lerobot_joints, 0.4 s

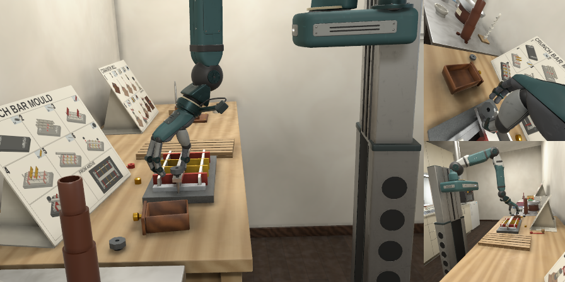R joints -36 64 114 -35 0, 443 295 85, 0 0 -100, 81 59 0, 42, tips 11 17 124, 24 74 125, 6 74 125. Torso joints 869. Base. Camera 182 1248 412, 16 -95 -26, -99 -15 -5
{"j1.pos": -35.9, "j2.pos": 64.2, "j3.pos": 113.9, "j4.pos": -34.8, "j5.pos": -0.3, "grip.pos": 43, "thumb_x.pos": 11.0, "thumb_y.pos": 17.2, "thumb_z.pos": 124.1, "index_x.pos": 23.9, "index_y.pos": 73.5, "index_z.pos": 124.8, "middle_x.pos": 6.1, "middle_y.pos": 73.9, "middle_z.pos": 125.0, "t1.pos": 868.6, "forward.pos": 0.0, "left.pos": 0.0, "turn_left.pos": 0.0}

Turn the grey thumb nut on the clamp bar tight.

{"j1.pos": -38.9, "j2.pos": 64.4, "j3.pos": 112.8, "j4.pos": -34.4, "j5.pos": -0.3, "grip.pos": 40, "thumb_x.pos": 17.8, "thumb_y.pos": 20.3, "thumb_z.pos": 124.2, "index_x.pos": 23.7, "index_y.pos": 73.4, "index_z.pos": 124.9, "middle_x.pos": 6.0, "middle_y.pos": 73.3, "middle_z.pos": 124.8, "t1.pos": 868.6, "forward.pos": 0.1, "left.pos": 0.0, "turn_left.pos": 0.0}
